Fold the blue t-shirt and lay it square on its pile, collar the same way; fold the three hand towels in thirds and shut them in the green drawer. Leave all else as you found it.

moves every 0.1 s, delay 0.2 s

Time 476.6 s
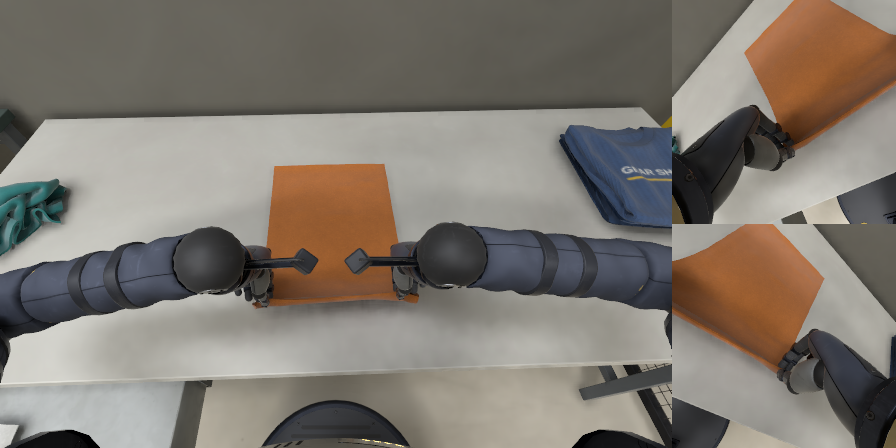C554 R529628307501597475497525597000t513544622i516559625m504559625r487553622l473555609e610583289 L469628305501597474504474404000t517462625i522447626m502450625r488453622l472452609e391591283 E500554

R500494516506500500500e500494504 L499494517506500500500
R499494520508500500500e500493505 L499493520508500500500
R499496522508500500500 L499495522509500500500
R499498522508500501500 L499498522509500500500e498495502
R500499523509500501500 L499500521509500500500e499496501
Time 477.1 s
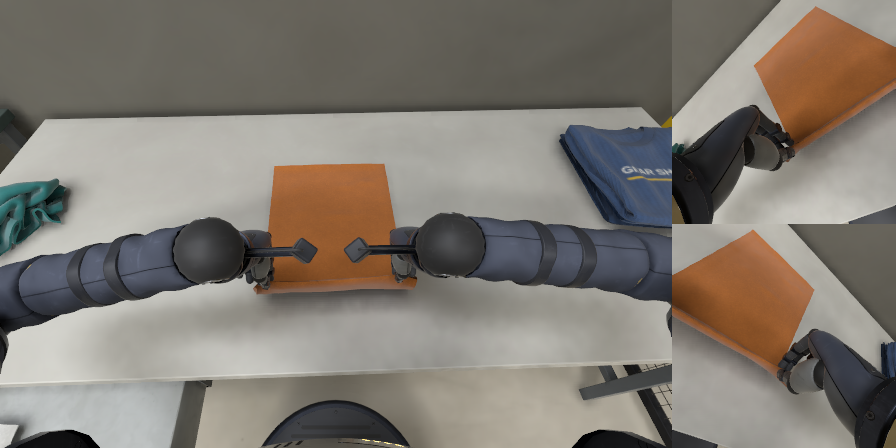C554 R528625316501599484496516599000t513544622i516559625m504559625r487553622l473555609e610581291 L469625314501599484503484401000t517462625i522447626m502450625r488453622l472452609e391589284 E500554

R500500523509500500500 L499500522509499500500e500498501
R500500523509500500500 L499500521509499500500
R499500522509500501500 L499500521509500500500
R499501522508500501500 L500501521508500501500
R500503521508499500500 L500503521508499501500
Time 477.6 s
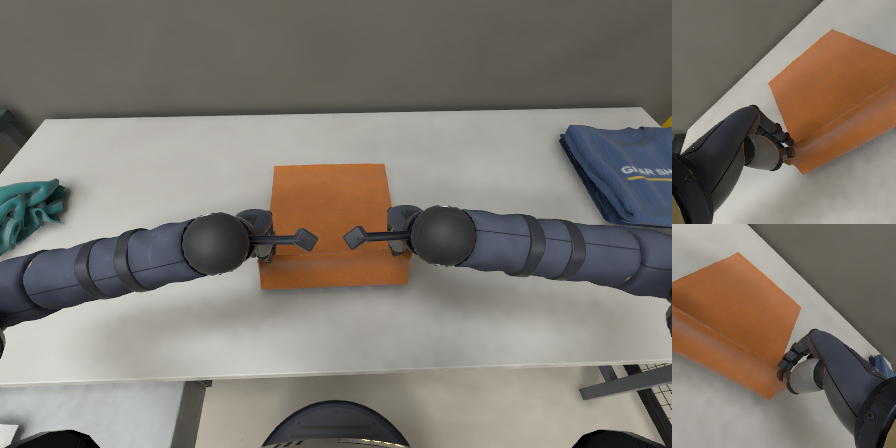C554 R528625329500600500496500600000t513544622i516559625m504559625r487553622l473555609e609581292 L469625327500600501504501400000t517462625i522447627m502450625r488453622l472452609e391588284 E500554

R500507521508499500500 L500507521508500500500
R500510521507500500500 L499510520507500500500
R499512520507500501500 L499512519507499500500
R499513520508500501500e498505499 L500513519507499500500
R500515518507500500500 L500514518507500500500
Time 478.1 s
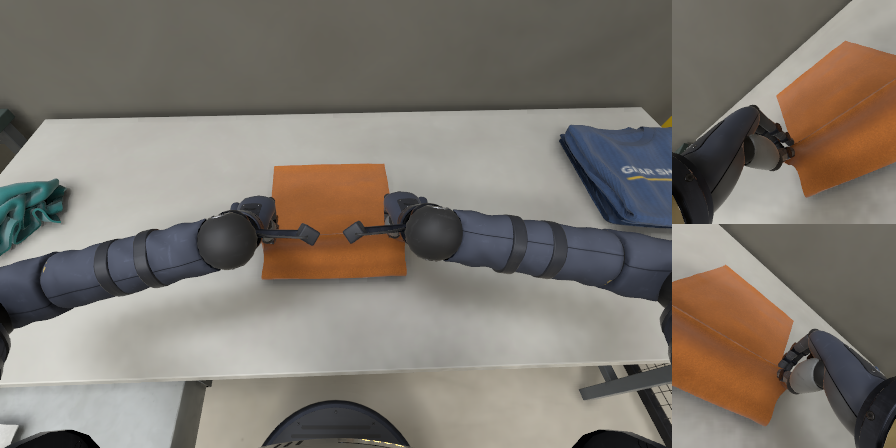C554 R527629343499599516495484599000t513544622i516559625m504560625r487553622l473555609e608583291 L468629340499599516505516401000t517462624i522447627m502450625r488453622l472452609e392590284 E500554

R500515517506499500500 L499515516506500500500
R499516516505499501500 L499516515506499500500e503504499
R499517515505500501500 L500517514505499500500
R500515511504500500500 L500514510504500500500
R500511507503500500500 L500510506503500500500
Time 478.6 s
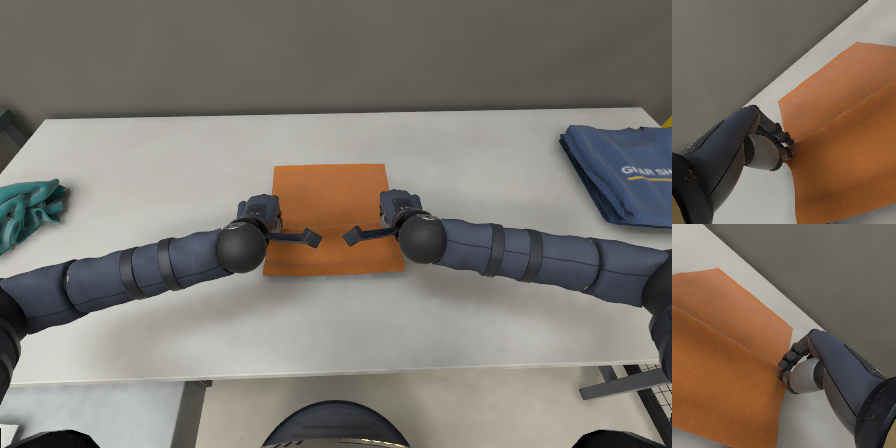C554 R527637352498597525495475597000t513544622i516559625m504560625r487553622l473555609e607586291 L468637349499596526505526404000t517462624i523446627m502450625r488453622l472452609e394592283 E500554

R500505503 L500505503
hold
hold
hold
hold
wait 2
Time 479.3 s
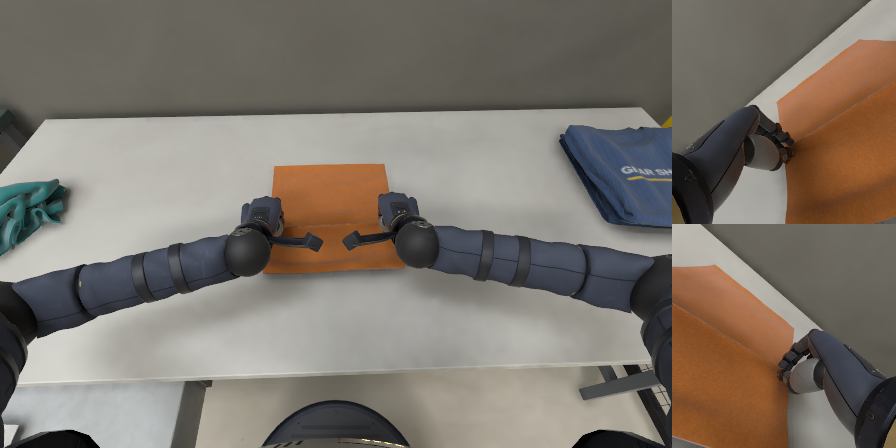C554 R527641355498596529495471596000t513544622i516559625m504560626r487553622l473555609e605589290 L468640351499596529505529405000t517462624i523446627m502450625r488453622l472452609e395594283 E500554

hold
hold
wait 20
R500501499502500500500 L500501499502500500500
R500502498504500500500 L500502497504500500500
R500503496506500500500 L499504496506500501500
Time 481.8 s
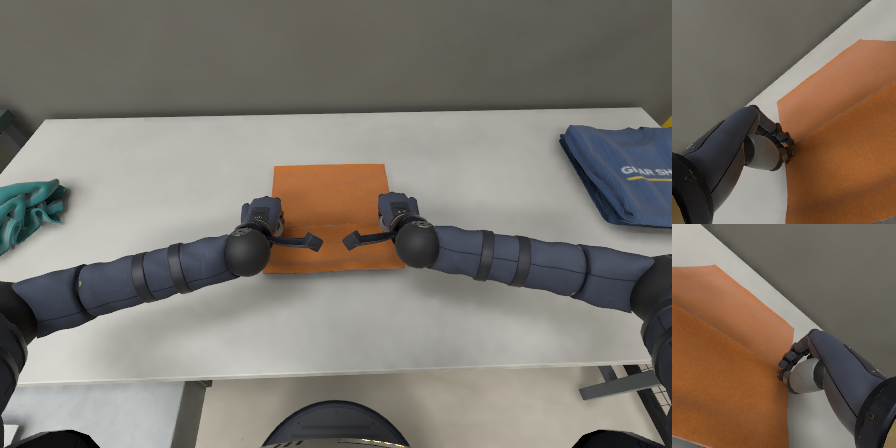C554 R527641355498596529495471596000t513544622i516559625m504560626r487553622l473555609e605589290 L468640351499595530505530405000t517462624i523446627m502450625r488453622l472452609e395594283 E500554

R500503496508499501500 L499505496507500501500
R500503496507499501500 L500504496506500500500
R500502497504500500500 L500503497505500500500
R500502498502500500500
hold
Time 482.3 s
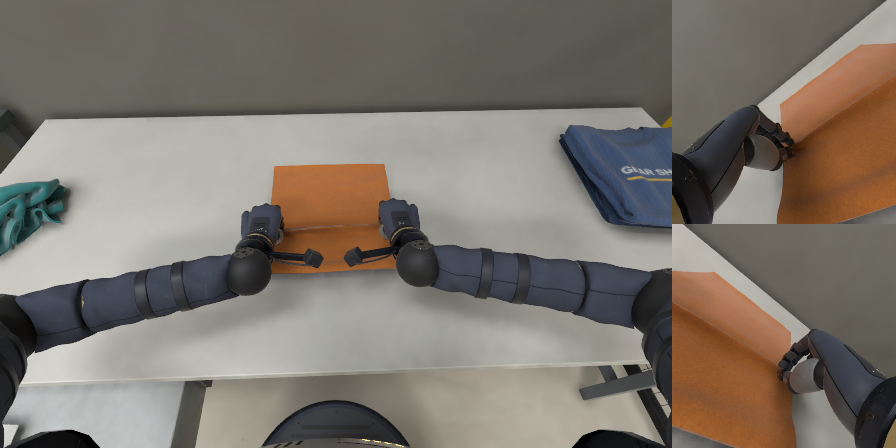C554 R527642353497592540494460592000t513544622i516559625m504560626r487553622l473555609e606592287 L468642350498592540505540408000t517461624i523446627m503450625r488453622l472452609e395597280 E500554

hold
L500501499
R500499500t507530483 L500500499t503463480i496526488l500499500
R500495500t505519490i504485495m501494497r500505500l499505501 L500496499499499500500t502474488i497516493m502503497r499493501l499494501
R500490501499501500500t503496499i504501499m500505499r500511500l499511501e501494505 L500491500t499498497i499496499m500488500r499484501l499483501
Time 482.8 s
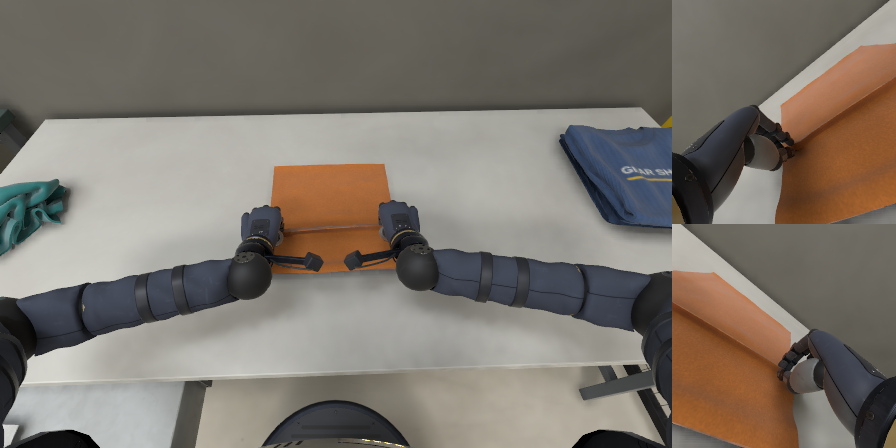C554 R527642353497591541494459591000t513545622i516559625m504560626r487553622l473555609e606593286 L468642349498591541505541409000t517461624i523446627m502450625r488453622l472452609e395598279 E500554

R500485503497501500500t501479502i504512500m500512499r500515500l499516500e501490508 L500485502497500500500t499515500i499483499m501479500r499477500l500476500
R500482504496500500500t500476502i501514500m500513500r501510499l500511500e501488508 L500482504496500500500t499520501i500482500m501482500r501483500l501482499
R500484506495500500500t500479502i501512501r500510500l501508499 L499484507495500500500t499520501i500483499m501487500r501492499l501491499
R500489509495500499500t500492500i500504500m500503500r500506500l501506499 L500489509495500499500t499508500i500494499m501495500r500495499l501496500
R500492513495500499500t500498500 L499491513495500499500t500501500m500499500
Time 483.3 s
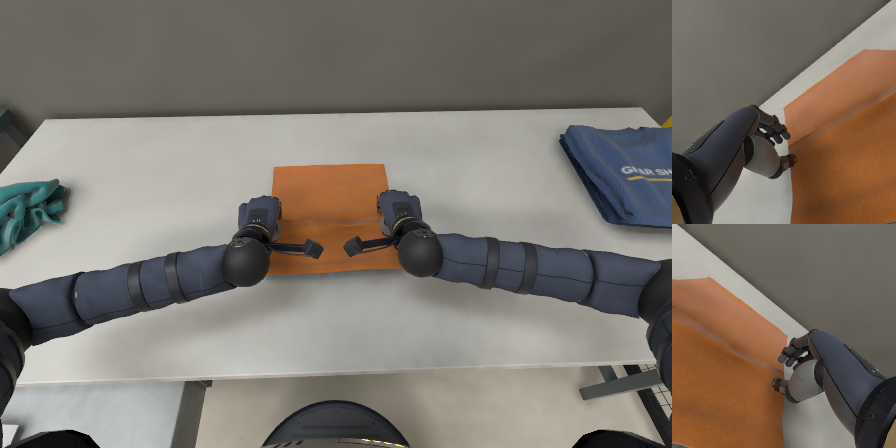C554 R527635354498593535495464593035t515522624i521572625m504572625r488569621l472571610e606588289 L468635351497594535506535407035t515478625i521428626m504428625r488430622l472428609e394594282 E500554

R500493515495501500500t500501500l500502500 L499493516495501500500i500501500r500497500e502490512
R500494517495501500500 L499494518495501500500e503490512
R500494520496500500500 L499494520495500500500e504492511
R500495521496500500500 L498495522496500500500e505492511
R501496521495500500500 L498496523496501499500
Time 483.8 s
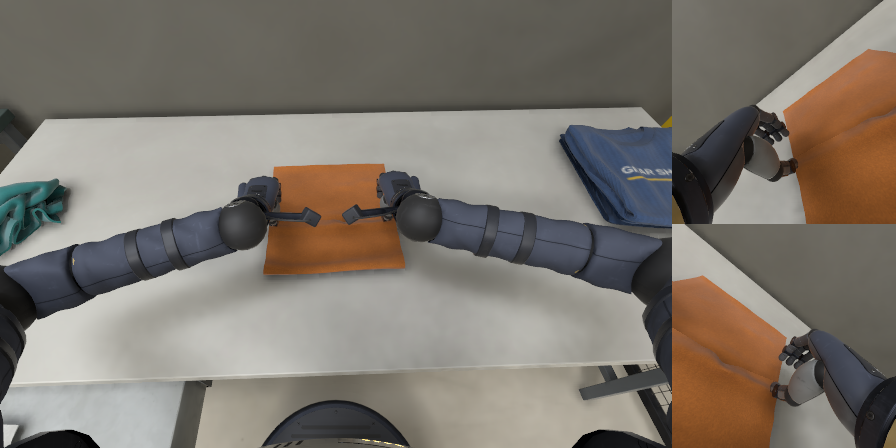C554 R527632362499596528495472596037t515521624i521573625m504573625r487573622l472575609e604584293 L467632358498596527505527404037t515479625i521427625m504427625r488427622l472425610e395591287 E500554

R501497522495501500500 L498497523495501499500
R501498522496501500500 L498498523495500500500
R500499521496500500500 L498499521496500500500
R501499519496500499500 L498499520496500500500
R500499519496500500500 L499500519496500500500
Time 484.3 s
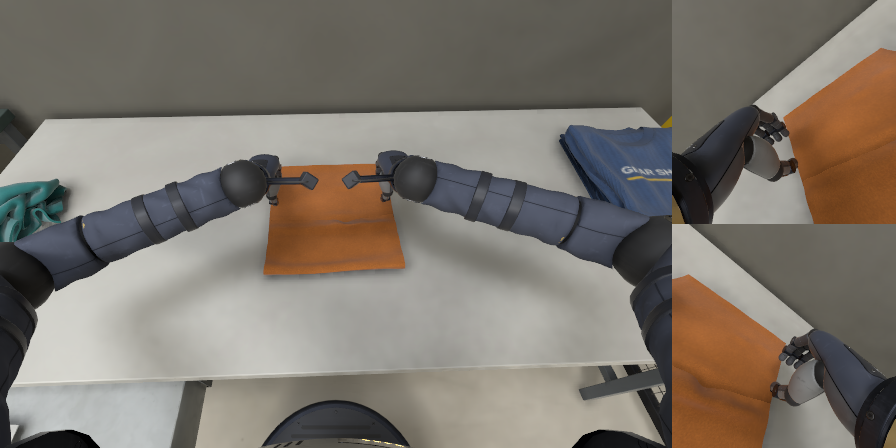C554 R527630373499598519496481598037t515521624i521573625m504573625r487573622l472575609e600581299 L466630371499598518505518402037t515479625i521427625m504427625r488427622l472425610e399587293 E500554

R500500519496501500500e489493510 L498500520497500500500
R501502519497501500500e488493510 L498501520497500500500
R501501520497500500500 L498501520497501499500
R500502519496500500500 L498502519496501499500
R500502519497500500500 L498502519496500500500
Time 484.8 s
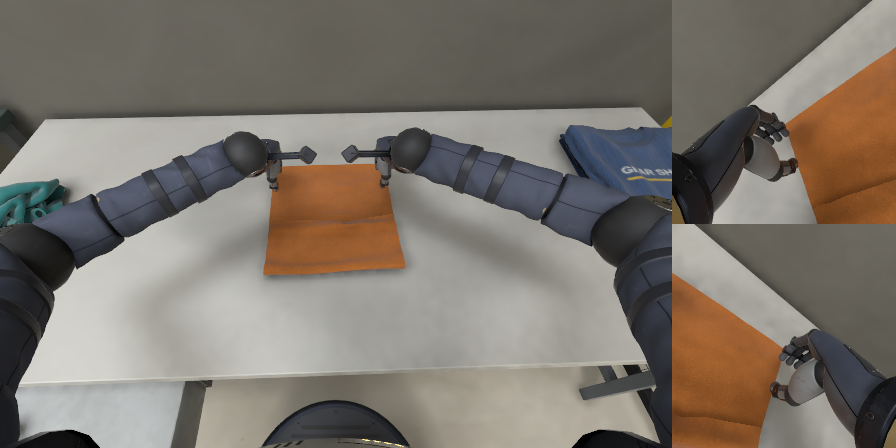C554 R528631385499599510497490599037t515521624i521573625m504573625r487573622l472575609e592577305 L465631382500599510504510401037t515479625i521427625m504427625r488427622l472425610e405584299 E500554

R501503518497500500500 L499503519497500500500
R501504518497500500500 L499504519497500500500e513494510
R500504518497501499500 L499504518497500500500e513493510
R500505517497501499500 L499506517498500500500
R499508516498500500500 L498508516498500500500
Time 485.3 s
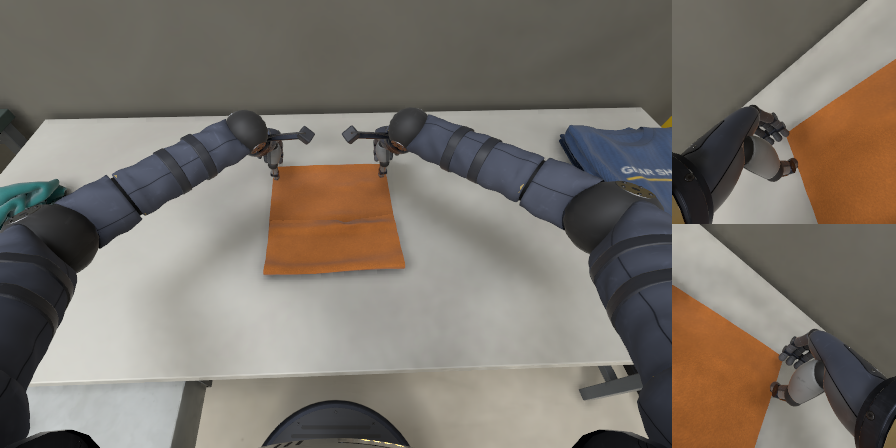C554 R528633394499600504497496600037t515521624i521573625m504573625r487573622l472575609e586576309 L464633392500600504504504400037t515479625i521427625m504427625r488427622l472425610e411582304 E500554

R500510515499500500500 L499510515498500500500
R500509512499500500500 L500509512
R500507508 L500506508500500500500
R500503504
R500501500500500500500 L500500501
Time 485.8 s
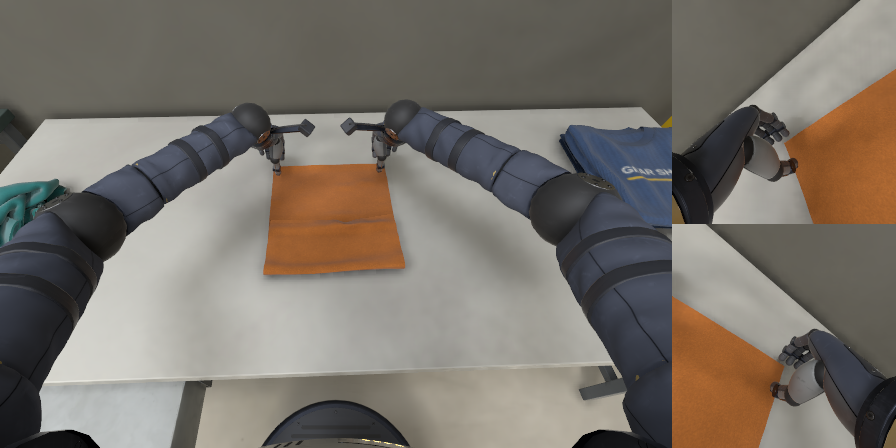C554 R528637402500600500497500600037t515521624i521573625m504573625r487573622l472575609e575576312 L464638400500600500504500400037t515479625i521427625m504427625r488427622l472425610e420581308 E500554

hold
hold
hold
hold
R500503500 L500503500
R499506500 L500507500
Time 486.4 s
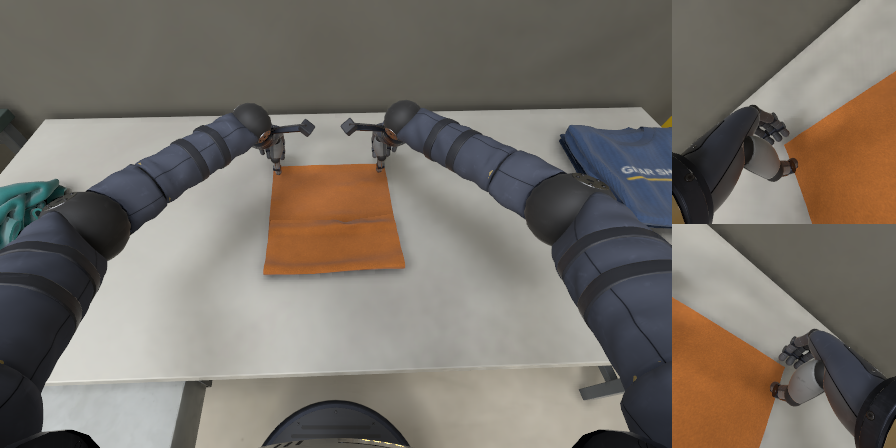C554 R528638402500600500497500600037t515521624i521573625m504573625r487573622l472575609e574576312 L464638400500600500504500400037t515479625i521427625m504427625r488427622l472425610e421581308 E500554

R499510501 L500510500
R500512501 L500512501
R500511501 L500511501
R499507500 L500507500
R500503500 L500503500
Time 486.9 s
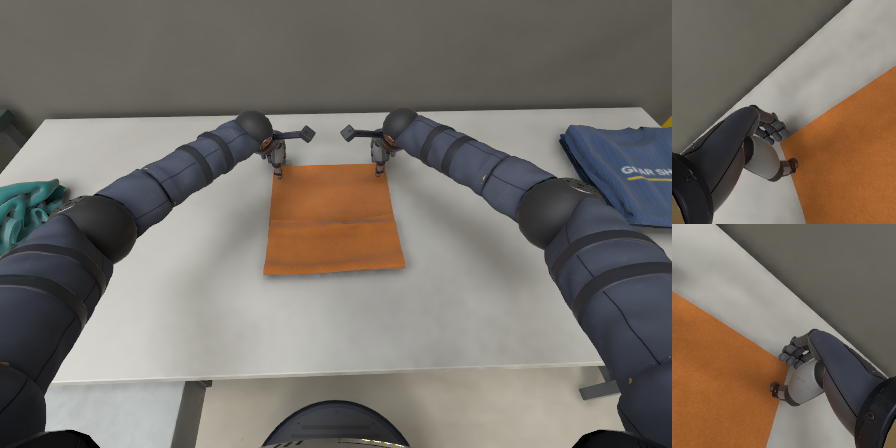C554 R527643403500600500497500600037t515521624i521573625m504573625r487573622l472575609e572578312 L464643400500600500504500400037t515479625i521427625m504427625r488427622l472425610e423583308 E500554

hold
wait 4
L501499500
hold
hold
hold
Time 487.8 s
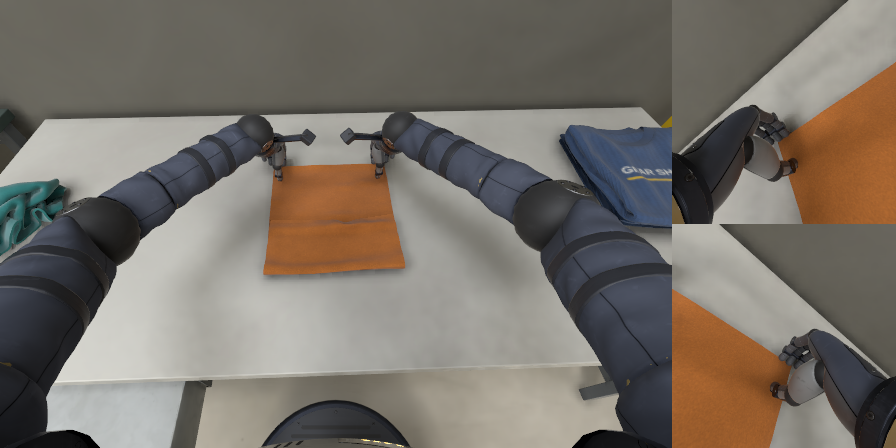C554 R527644403500600500497500600037t515521624i521573625m504573625r487573622l472575609e571579312 L464644400500600500504500400037t515479625i521427625m504427625r488427622l472425610e423583308 E500554

R500501500
R500503499 L500501499
R500504499 L500502500
R500503500 L500502500
R500503500 L500501500
R500504500m500500501 L500502500
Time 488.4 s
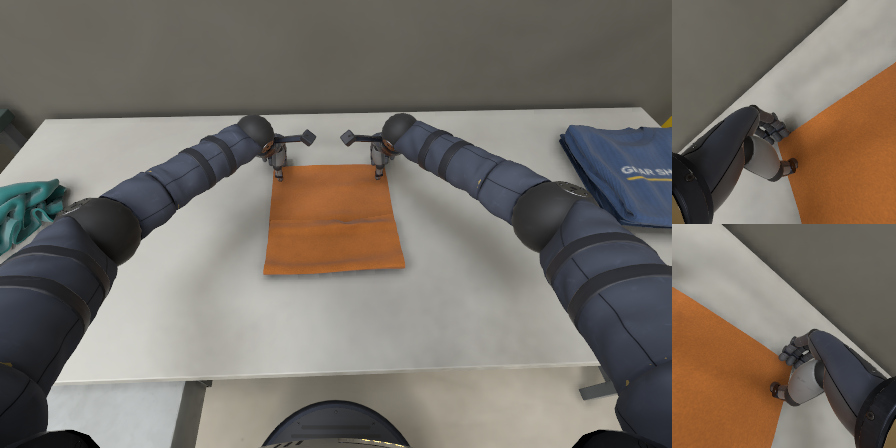C554 R528645403500600500497500600037t515521624i521573625m504573625r487573622l472575609e571579312 L464644401500600500504500400037t515479625i521427625m504427625r488427622l472425610e423583308 E500554

R500504500t500503500r500495500l500496500 L500502500
Rt500507499i500498500m500499500 L500502500
R500505500t500509499i500497500l500496500 L500502500
Rt500506499m500499500r500498500 L500503500
Rt500502500r500498500l500498500
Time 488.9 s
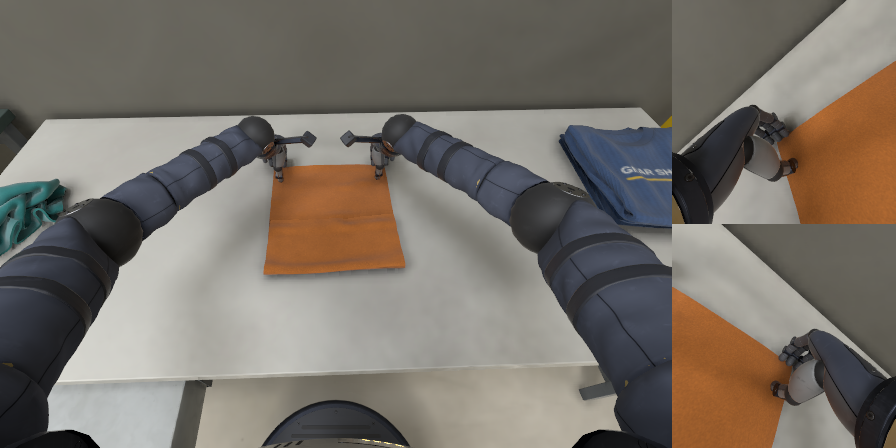C554 R528645403500600501497499600032t515524624i521572625m504572625r487569622l472571609e571580312 L464645401500600500504500400037t515479625i521427625m504427625r488427622l472425610e424584308 E500554

Rt500499500m500499500l500498500 L500503501
hold
Rt500498500r500499500
Rt500497501i500500501m500500501l500499500
hold
Ri500501500
Ri500500499m500499500r500499500l500499500
R500505498t500503500i500498500m500498500 L500503500t500494500i500505500m500504500r500505500l500504500
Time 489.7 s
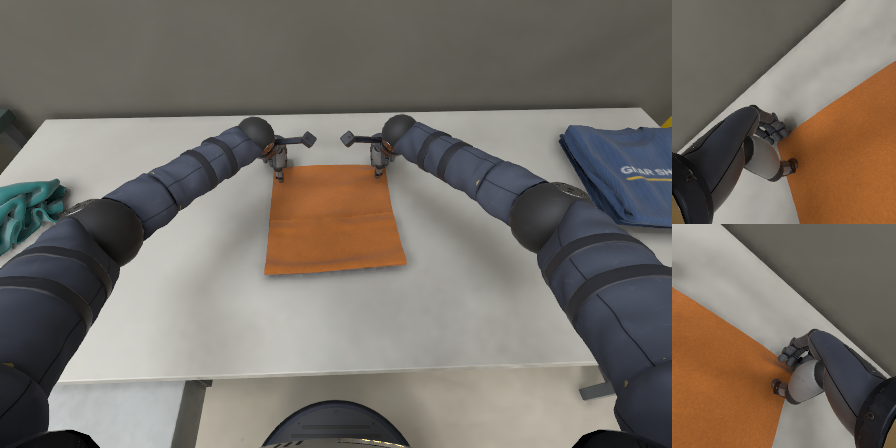C554 R527645403500600501497499600029t515526624i521570625m504571625r488566622l472568609e571580312 L464645401500600500504500400036t515479624i521428625m504428625r488427622l472425610e424584308 E500554

R500505497t501508499i500495500m500497500 L500503499
R500505497t501508498 L499504498i500505500m500504500r500505500
R500505497t501507498i500495499m500497499r500498500l500498500 L499504497t500495500i500505500m500504500r500505500l500505500
R500505497t500505499i500496499m500497500l500497500 Lt500495500i500505500m500504500r500505500
R501505497r500498500 L500505498t500495500i500505500m500504500r500505500l500505499
R501505497 L499505497t500495500i500505500m500504501r500505500l500506499
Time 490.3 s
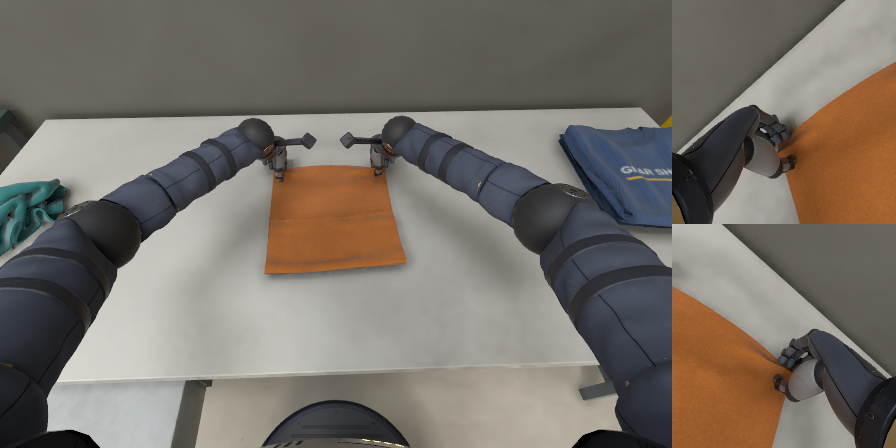C554 R527645402500600501497499600017t516534622i521565625m504567624r488564622l472566609e571580312 L464645400500600501504501400024t515473625i521434625m504433625r488434622l472431610e423584308 E500554

R501505497t500502500i500498500m500499500r500498500l501499500 L499505497t500495500i500505500m500504501r500505500l500506500
R500505497t500502500m500499500l501498500 L499505498t500495500i500505500m500505500r500505500
R500505497i500498500m500498500r500498500 L499505497t500494500i500505500m500505500r500505500l500505500
R500505497t500502500i500498500 L499505497t500494500i500505500m500505500r500505500l500506500
R501505497r500498500l500499500 L499505498t500494500i500506500m500505500r500505500l500506500
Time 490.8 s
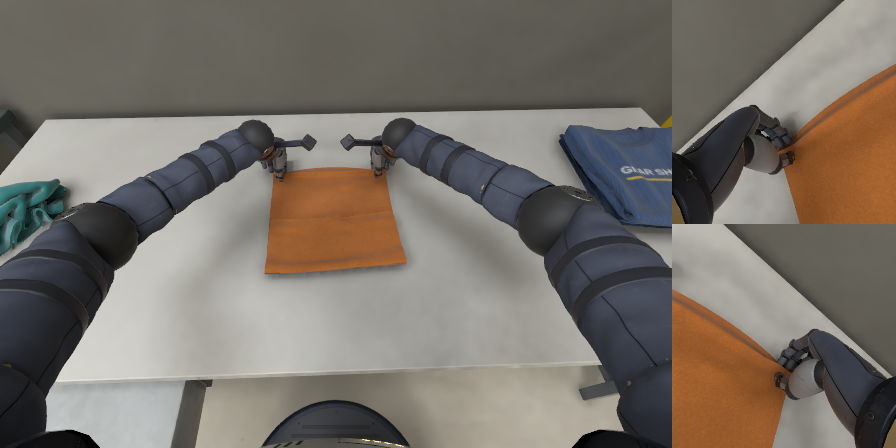C554 R527645401500600501497499600011t516538622i521562624m504564624r488561622l473563609e573581311 L465645398500600501504501400009t515466625i521442626m504441625r488443622l472440609e421585307 E500554

R501505497i500497500m500499501l500499500 L499505498t500493500i500506500m500505500r500506500l500505500
Rt500502499m500498500r500498500l500498500 Lt500492499i500507499m500506499r500506500l501506500
R500506499 Li500509498m500506499r500506500l501506500
Rt500503500i500497500m500498500l500498500 Lt500496498i500505498m500507499
Rt500502500r500499500 Lm500507499
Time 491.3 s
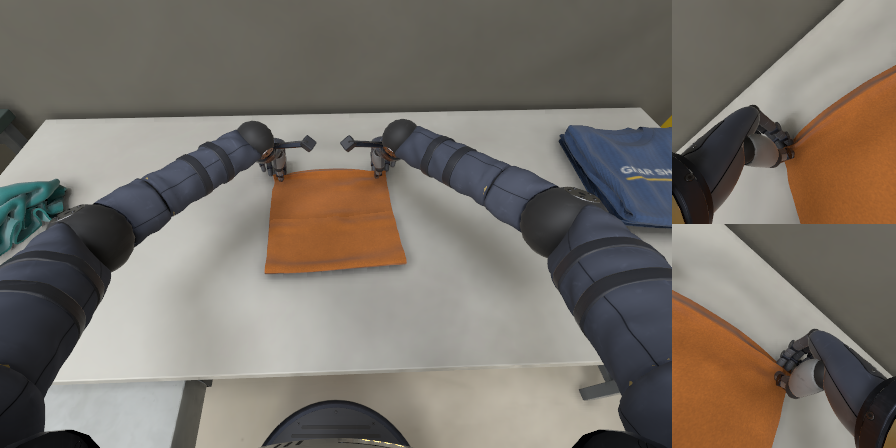C554 R527645400500600501497499600008t516539622i521561625m504562624r488559622l473561609e574581311 L465645398500600501504501400002t515463626i521445627m504445626r488450622l472448610e421585307 E500554

Lt500490497i499506498m500503498
Rt500503499i500497499m500498500r500498500l500498500 Lt501484496i499509498m501502498
Lt501482495i499510497m501503498
Ri500497499
L500505500
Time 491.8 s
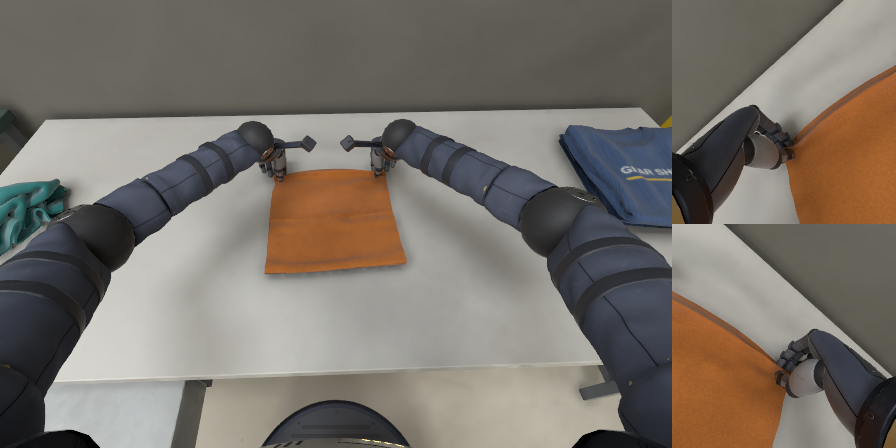C554 R527645400500600501497499600005t516540622i521559625m504560624r488557622l473559609e574581311 L464645398500600501504501400001t515463626i522447626m504447626r488453622l473451609e421585307 E500554

Rt501512496i500493498m500497499 Lt502474490i498514494m500507496
Rt503524489i499486495m500493498 Lt504462482i497521491m501510495
Rt504529485i499483493m500491497r500499500 L500504500t505456476i497524488m501512493
R501505499t504529484i499482492l500499500
Rm501491496r500498500
Ri499481492m501490496l500498500
Rt504529484 L500503500
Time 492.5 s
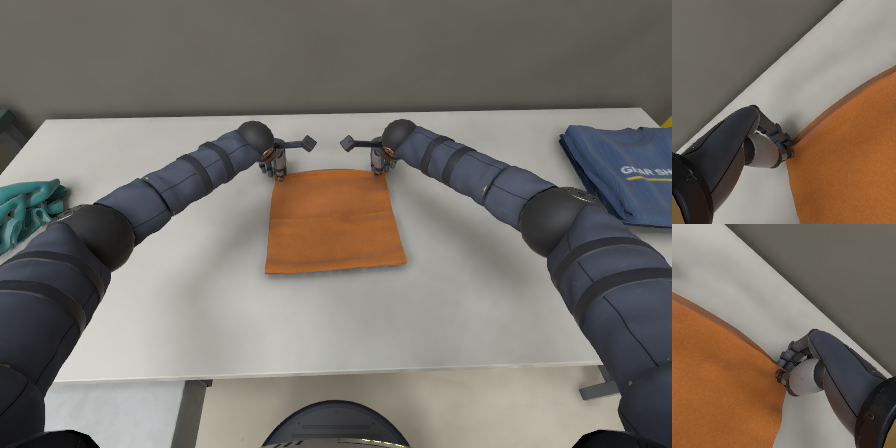C554 R527645400500600501497499600001t516543622i521558624m504559624r488556622l473558609e574581311 L465645398500600501504501400000t515462626i521447626m505446626r488453622l473451609e421585307 E500554

Rr500499500 L500503501499500500500
hold
Ri499480492r500499500
hold
Rt505530483
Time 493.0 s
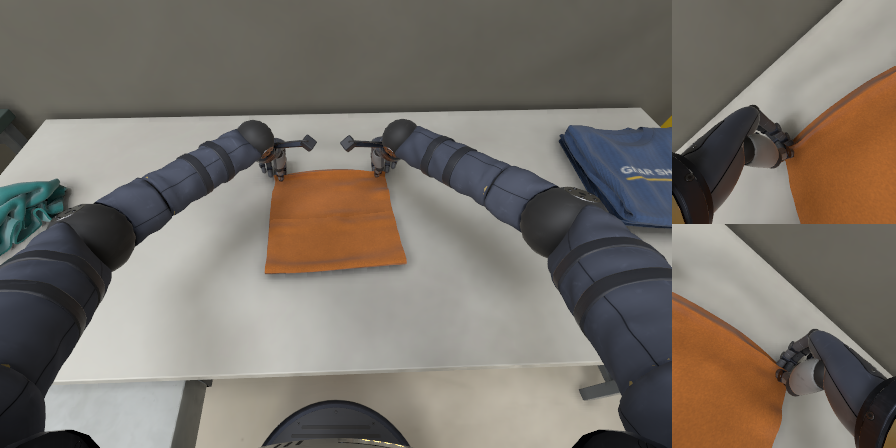C554 R527645400500600501497499600001t515543622i520558624m504559624r488554622l473556609e574581311 L465645398500600500503500400000t515462625i521447626m505446626r488453622l473451609e421585307 E500554

R502505499499500499500m501490496l500499500
hold
hold
hold
R502498498 L500497499
R502491497 L500489497
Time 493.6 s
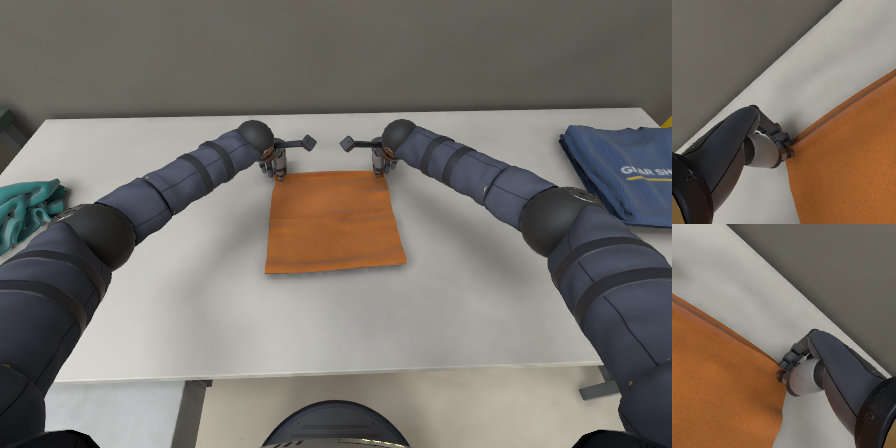C554 R527645400500600501497499600000t514543622i516558624m504558624r488553622l472555609e574581311 L465645398500600500503500400000t515462625i521447626m505446626r488453622l473451609e421585307 E500554

R501482495499500500500m500489496r500499500 L500481494
R500475491499499500500 L499476490
R500474488500499500500t506531483 L499476487501500501500
R500478486501499500500i503480492l500499500 L500478485502499501500
R501481483503500500500 L501481482503499500500
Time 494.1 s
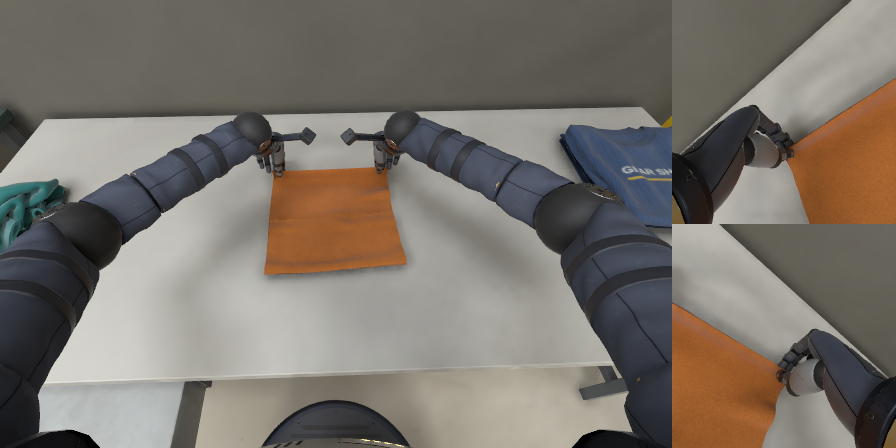C554 R528638397500600500496500600000t514542622i516558625m503557625r488553622l473555609e579578310 L465638394500600500503500400000t515462625i521447626m505446626r488453622l473451609e417583305 E500554

R502482480504500500500 L501483479503500500500
R502484477504499501500t507532482i504479491m501489495r500499500e523495492 L501484476504500500500e481497491
R501487476504499501500 L501487474504499500500
R501490475505499500500 L501490473505499500500
R501493475506499500500 L501493473507500501500
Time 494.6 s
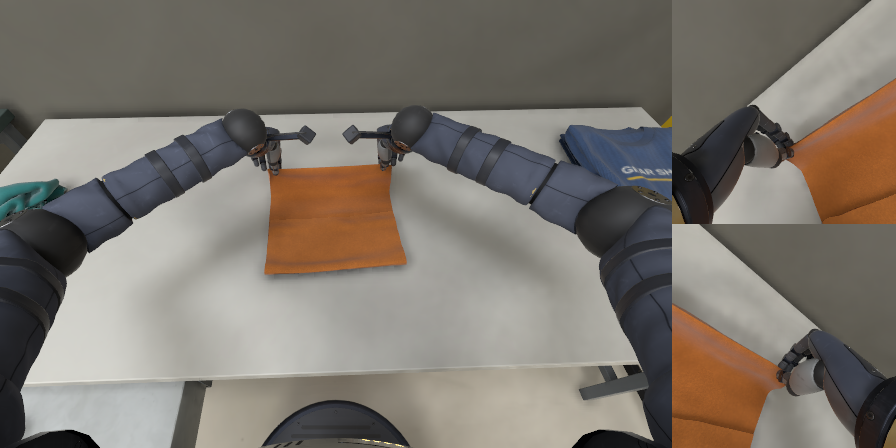C554 R528628387500600506495494600000t513542622i516558625m503557625r488552622l472554609e591576306 L465627384499600506504506400000t515461625i521447626m505446626r488453622l473451609e407582301 E500554

R502495474507500500500 L501495473508500501500
R502496472508500500500 L501497472508499500500
R502498472509499501500m502489495 L501498471508499500500
R502500473509499501500e516506485 L501501472508500501500e488506487
R502505473508500500500 L502505472509500501500e490507487
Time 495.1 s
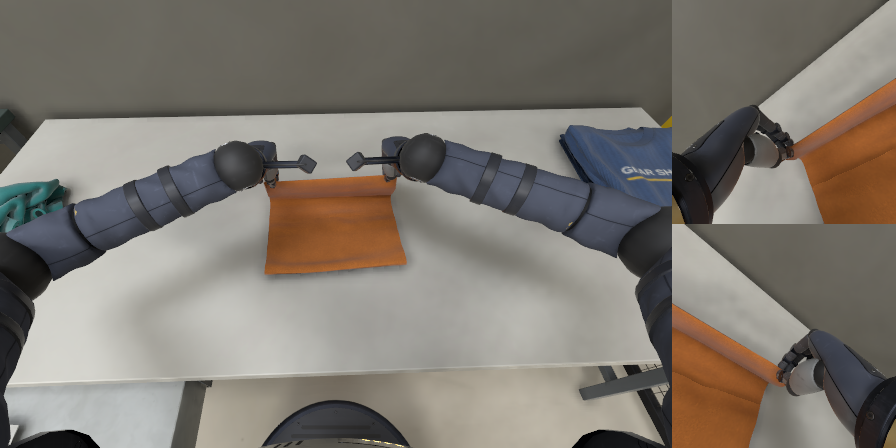C554 R529624373499598519494481598000t513542622i516558625m503557625r488551622l472554609e601578299 L466623370499598520506520402000t515461625i521447627m505446626r488453622l473451609e398585294 E500554

R501509473509500500500 L501508473509499501500
R501511474509499501500 L501511473509500501500
R501513475509499501500 L501514474509500501500
R501514476509500501500 L501515475509499500500
R502515477509500501500 L501515476509499500500
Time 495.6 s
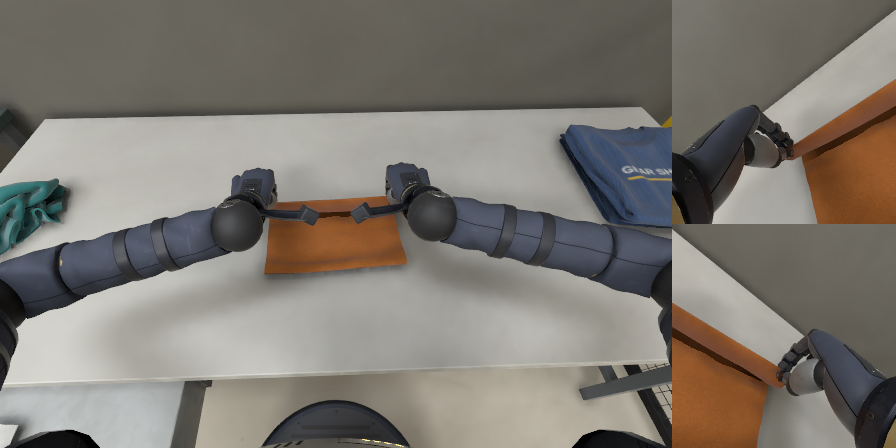C554 R530626359498593536493464593000t514543622i516558625m504558625r488551622l472554609e609584290 L467626355497593537506537407000t515461625i521446627m505446626r488453622l473451609e393590285 E500554

R502518478509500500500e504513483 L501517477509500501500
R501519479509500500500e502512485 L501519479508500501500
R501516484507500500500e501511488 L501516484507500500500
R501511490504500500500 L501511490505500500500
R501506495502500500500 L500506495
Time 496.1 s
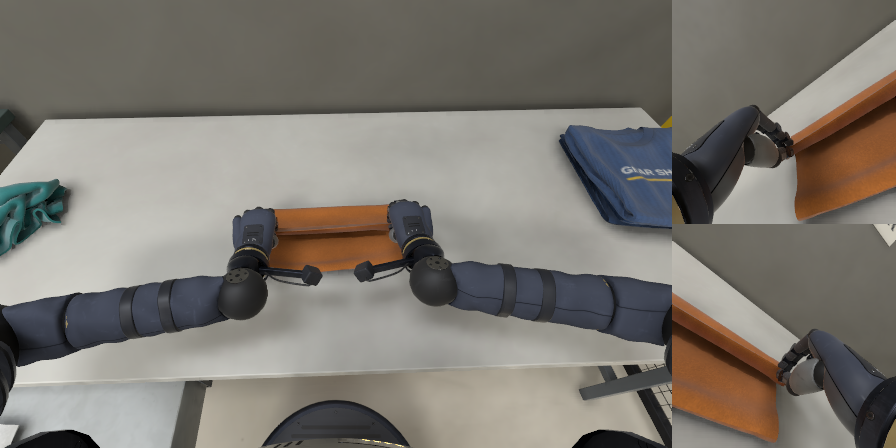C554 R530635347496586551494448585000t514543622i516558625m504558626r488551622l472554609e611592281 L467635343496586552506552415000t515460625i521446627m505445626r488453622l473451609e392598276 E500554

hold
R500500500
hold
hold
hold
hold
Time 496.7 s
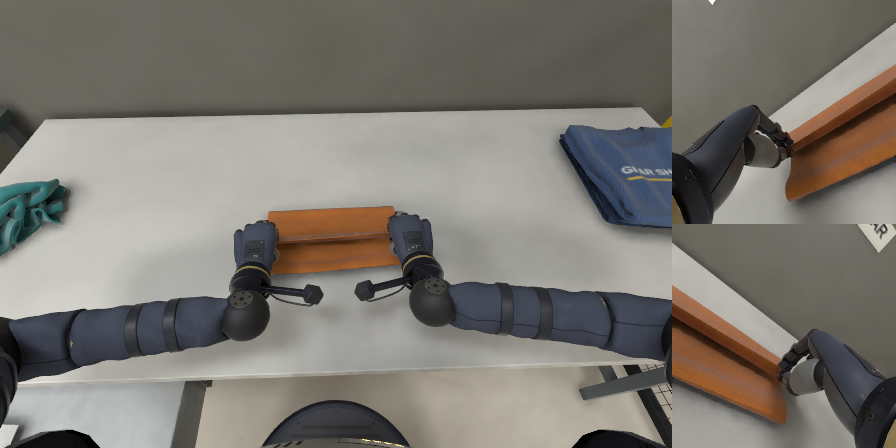C554 R531637345496584555494445583000t514543622i516558625m504558626r488551622l472554609e611594278 L467637340496583555506555417000t515460625i521446627m505445626r488453622l473451609e392600274 E500554

L499500500
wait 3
R500500500500499500500 L500500499500499500500
R500500499501498501500 L500500497
R500500499501498501500 L501500495501498500500
R499500499501498500500 L501500494
L501500495500498500500
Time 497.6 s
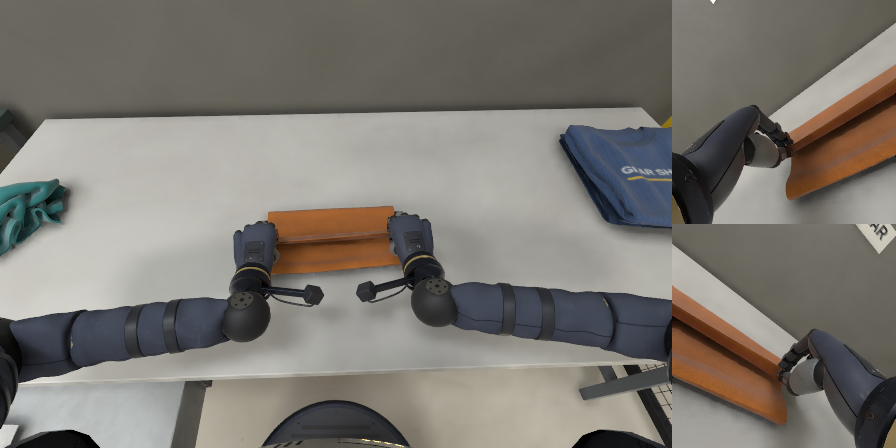C554 R530637344495583555493444583000t514543622i516558625m504558626r488551622l472554609e612594278 L467637339495583556507556417000t515460625i521446627m505445626r488453622l473451609e393600273 E500554

R500500499500499500500 L500500497e503500503
L501500499500499500500
R500500500
hold
hold
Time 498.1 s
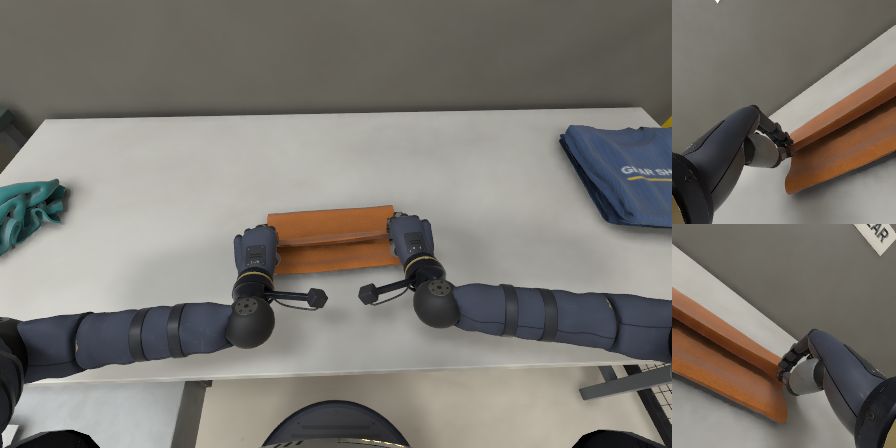C554 R530637344494583556491444582000t514543622i516558625m504558626r488551622l472554609e612593278 L468637338494583556509556418000t515460625i521446627m505445626r488453622l473451609e394601274 E500554

R500499497t506531483 L500500496
R500499493t504520490i503485494m500494496r500505500l499504500 L500499492t504471486i498517493m500506496r499494500l498495501
R500498488t502499499i504499499m500504499r500511500l500508500 L500499488499501500500t501496496i500499498m499494498r499482502l497483501
R500498485499500500500t501483502i504510500m500511500r500514500l500516500 L501499485t501514500i501486499m499486500r499481501l498478501
R501498485498500500500t500480502i503512500m500512500l500512500 L501498485498500500500t501517500i503484499m500486500r500483499l501485499
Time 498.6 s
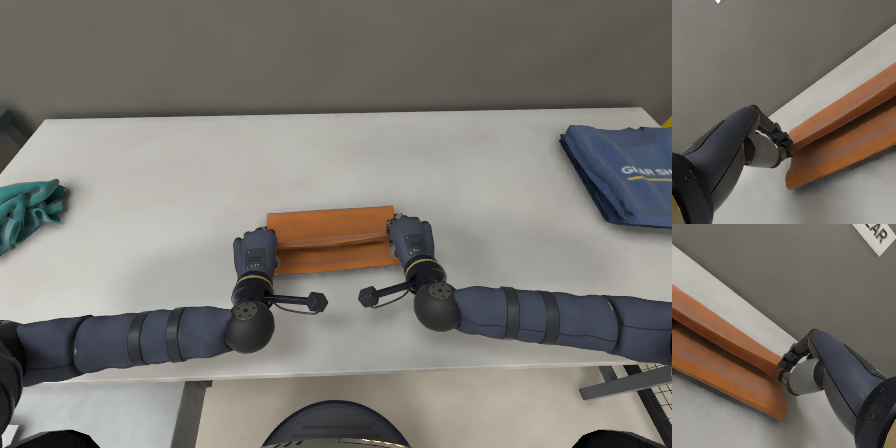C554 R530637341494583556491444582002t515542622i518559625m504559625r488556622l472557609e613594276 L468637334494583555509555417001t514460625i519445627m504444625r487447623l471446610e393602272 E500554

R501498485497500500500t500481502i502512500r500509500l501509500 L501497485497500500500t501518500i501484498m500489500r501490498
R501496485495500499500t500492501i500505500m500503500r500506500l500505500 L501496486495501500500t500508500i500494500m500496500r501495499l502496499
R500494485493500499500t500499500i500501500 L501494487494501500500t500502500
R499491487492500499500e502493505 L502491489493501499500t500499500i500502501m500501500
R498489489492500498500 L502489491491501499500e498494507
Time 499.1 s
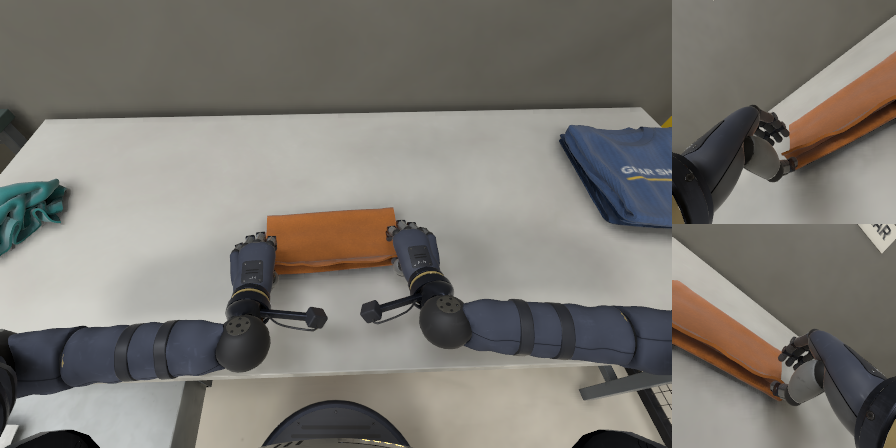C554 R531636334494586550491449586034t515522624i521571625m504571625r488570622l472571609e615594274 L468636327495586550508550414034t515478624i521428625m504429625r487429622l472429609e392602270 E500554

R497489495491499498500i500499500 L502489496490502500500
R496490500489498498500 L503489501489503500500
R496490503488498498500 L504490505488503500500
R495490504488498498500 L505490507488504500500
R495492505490498498500 L505492506490503500500
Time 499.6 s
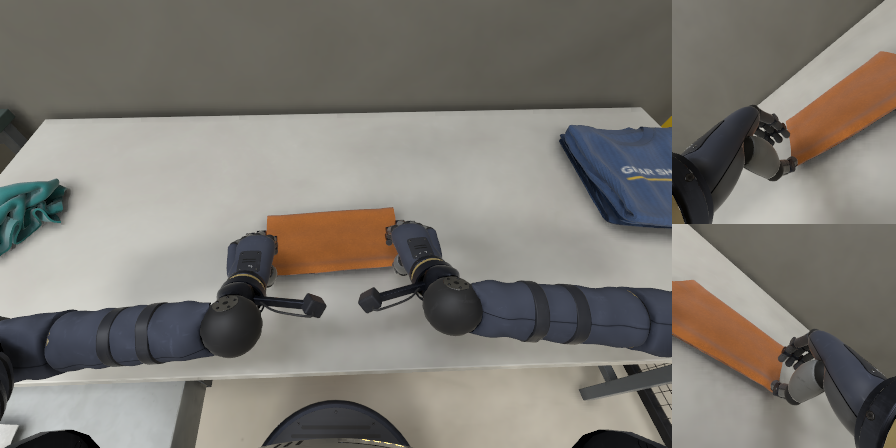C554 R529630330497594534487466593031t515524624i521570625m504570625r488571622l472572609e615590278 L470630324497594534505534406031t515477624i521430626m504430625r488429622l473428609e392599274 E500554

R496494504493498499500 L503495505493502500500
R498497502 L502497504496501500500
R499499501499500500500
R500500500
hold
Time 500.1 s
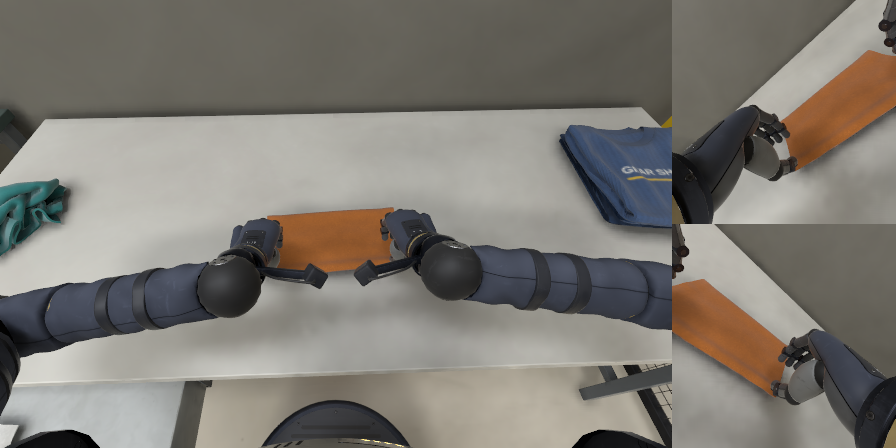C554 R527628331498598521484479596031t515524624i521570625m504570625r488571622l472572609e613586284 L472628326498598520501520402031t515477624i521430626m504430625r488429622l473428609e393596279 E500554

Rt500495500i500505500m500505500r500505500l500505500 L500501500t500504500i500495500m500495500r500496500l500495500
R500504500t500494500i500506500l500506500 L500504500t500505500i500494500m500494500r500495500l500494500
R500508500499500500500r500505500 L500508500
R499512501m500502500r500502500 L500512501499500500500
R499515501499500500500e497503500 L500515502498500500500
R499517501498501500500e497503501 L501517502
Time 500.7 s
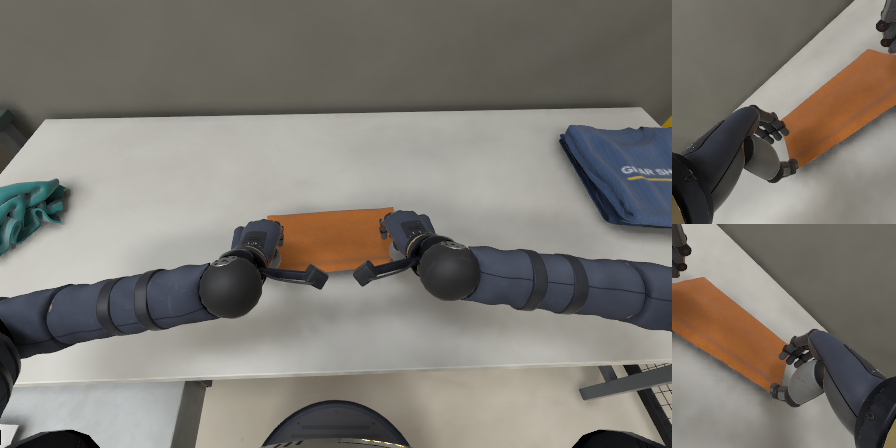C554 R527629331498598520484480597041t515519624i521575625m504575625r488575622l472578610e613586284 L472629326498598520501521402041t515481624i521425626m504425625r487425622l473422609e393597279 E500554

R499516502498501500500 L501517501499500499500
R499516502498500499500 L501516501498500499500e501501499
R499516501 L501515501498500500500
R500513501499500500500 L501512502
R500509500 L500509501499500500500
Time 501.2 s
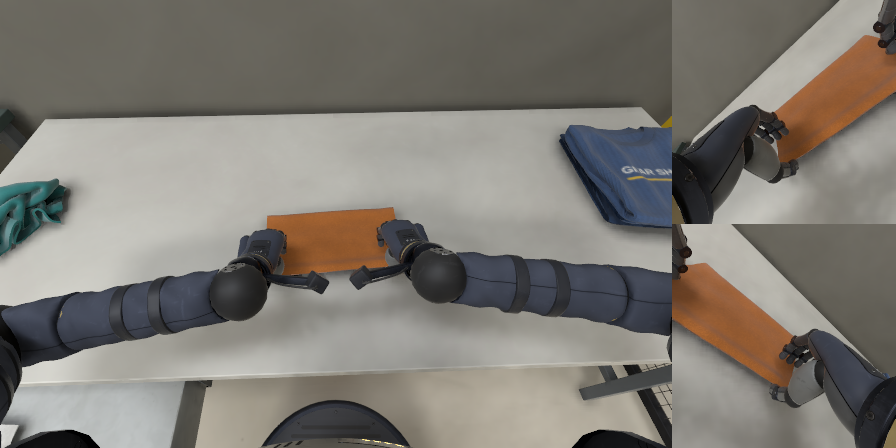C554 R527638332499599517485483597043t515518624i521576625m504576625r488576622l472578609e611589284 L472638327499599517501517401042t515482624i521424626m504424625r487424622l473422609e393598277 E500554

L500504500
hold
R500500500
hold
L500500500
R500501500 L500501500
